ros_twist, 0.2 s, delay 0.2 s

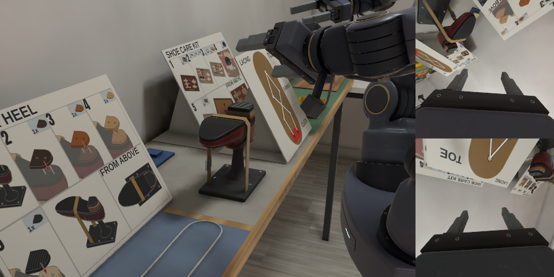R 281 -409 354, 93 31 -22, -35 91 -23, 78. L 361 119 332, 69 -69 -22, 67 48 57, 78. Camera 333 910 479, 14 -93 -35, -99 -15 0

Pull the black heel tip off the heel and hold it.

right_twist: {linear: {x: 0.006, y: 0.031, z: -0.024}, angular: {x: -1.01, y: 0.07, z: 0.27}}
right_gripper: {position: 0.078}
left_twist: {linear: {x: 0.014, y: -0.124, z: -0.045}, angular: {x: 0.95, y: -0.35, z: -0.22}}
left_gripper: {position: 0.078}
